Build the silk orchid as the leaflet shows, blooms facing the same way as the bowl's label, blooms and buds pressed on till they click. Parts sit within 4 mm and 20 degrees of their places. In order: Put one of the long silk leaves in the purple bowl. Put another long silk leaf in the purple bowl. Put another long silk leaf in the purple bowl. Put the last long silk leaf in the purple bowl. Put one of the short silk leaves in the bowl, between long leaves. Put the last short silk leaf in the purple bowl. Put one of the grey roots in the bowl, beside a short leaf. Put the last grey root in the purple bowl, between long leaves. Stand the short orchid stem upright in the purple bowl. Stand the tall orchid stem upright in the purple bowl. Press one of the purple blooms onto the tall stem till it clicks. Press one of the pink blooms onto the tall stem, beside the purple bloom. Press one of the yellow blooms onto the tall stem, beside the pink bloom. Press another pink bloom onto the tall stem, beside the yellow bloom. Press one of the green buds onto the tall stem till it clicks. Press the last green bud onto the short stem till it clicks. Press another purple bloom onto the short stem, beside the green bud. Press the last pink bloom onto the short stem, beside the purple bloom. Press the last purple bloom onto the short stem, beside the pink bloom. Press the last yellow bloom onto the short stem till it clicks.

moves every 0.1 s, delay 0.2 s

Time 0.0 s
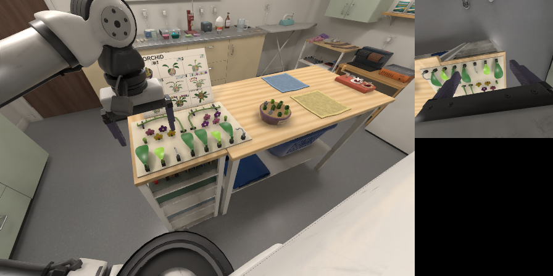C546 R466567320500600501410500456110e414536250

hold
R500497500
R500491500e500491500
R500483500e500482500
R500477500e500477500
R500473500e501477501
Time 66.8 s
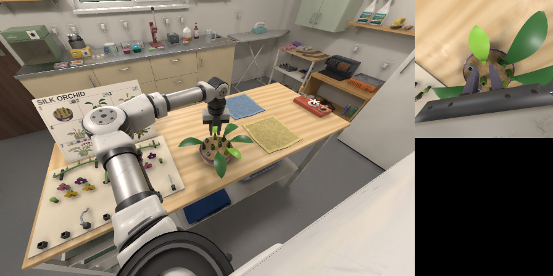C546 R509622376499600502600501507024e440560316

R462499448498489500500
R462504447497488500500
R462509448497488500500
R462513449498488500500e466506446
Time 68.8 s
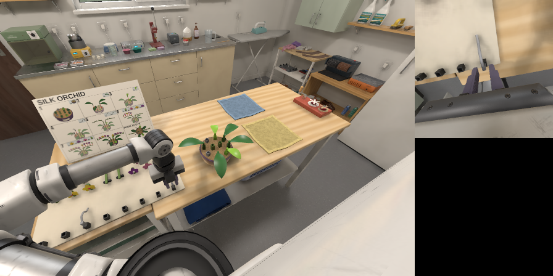C546 R468642324500600498590501543024e406565260

hold
hold
R500500500500500500476
hold
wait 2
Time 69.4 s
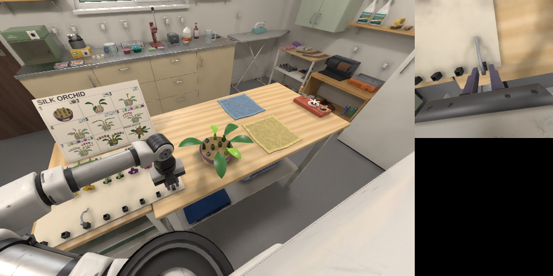C546 R468643324500600499590500543024e406566260

hold
hold
R500498500
R500492500
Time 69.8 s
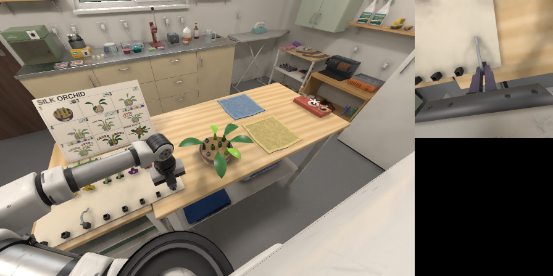C546 R468643324500600499590500543007e406566260

R500485500
R500480500
R502476503
R507473512500499500500
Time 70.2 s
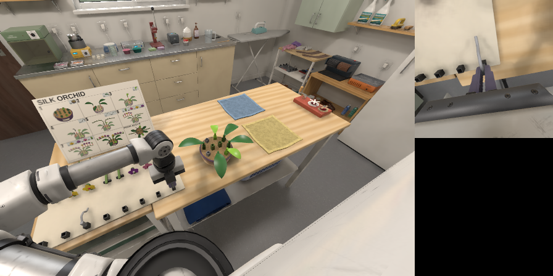C546 R468637324500600499590500543007e406563260

R514472524500497501500
R522473536500494501500
R528474544500491500500
R529474547501489500500e522488550
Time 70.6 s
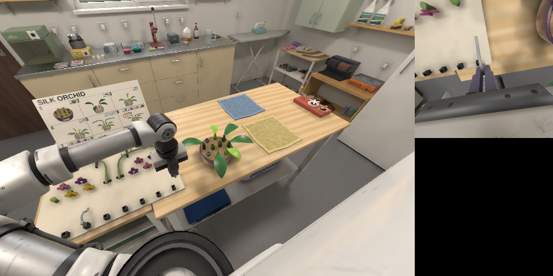C546 R474625333499600499588501548007e410556270

R530476548501488500500e525491549
R530480549501488501500
R531487550501487501500
R532496551501487500500
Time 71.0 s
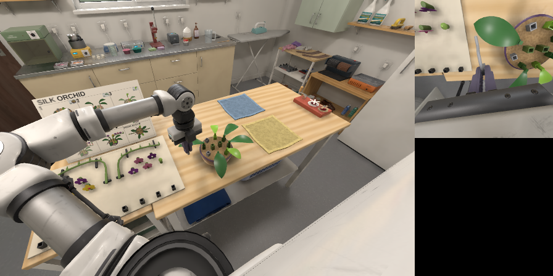C546 R489614356499600499577501564007e421552292

R530506549502489500500
R526517542502493501500
R519522531501496501500
R510522517501498500500
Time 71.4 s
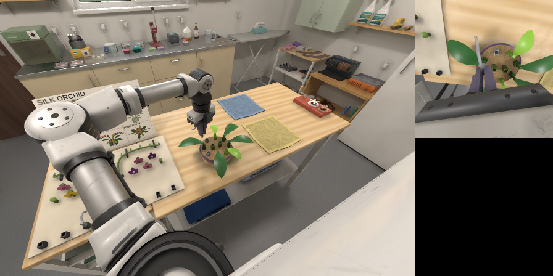C546 R501616374499600500568501574007e436552310

R503518506
R500510501
hold
hold
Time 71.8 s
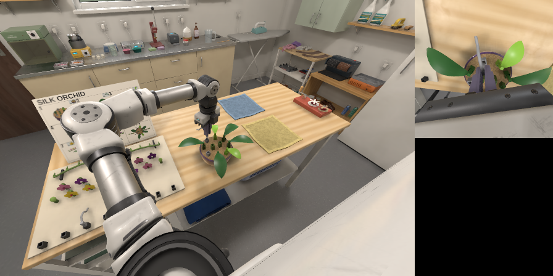C546 R504623378499600501566500575007e440556314

R499500500
hold
hold
hold
R499500500
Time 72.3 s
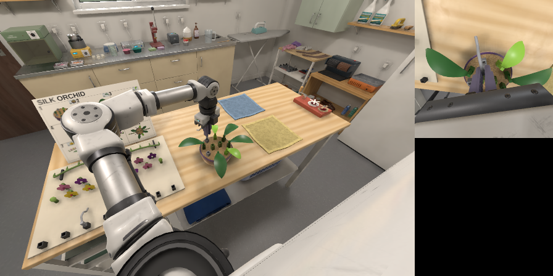C546 R503623378499600501566500575007e440556314

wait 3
R500501500
R501503500
R501505500
R500506500499500500500
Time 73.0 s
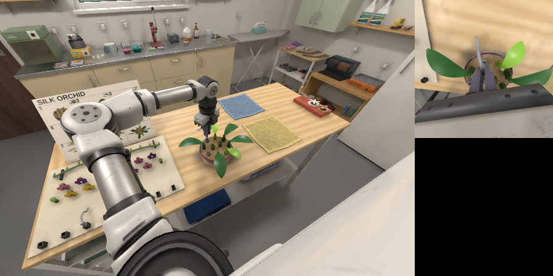C546 R503624378499600501566500575007e440557314

R500506500
R500505500
R500505500
R499505500
